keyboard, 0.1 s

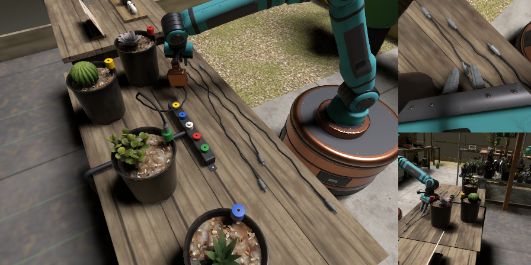R -84 628 900, 3 91 42, 100 0 -6, 28. Camera 685, -1 78 63, 100 1 0

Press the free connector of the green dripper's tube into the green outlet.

-
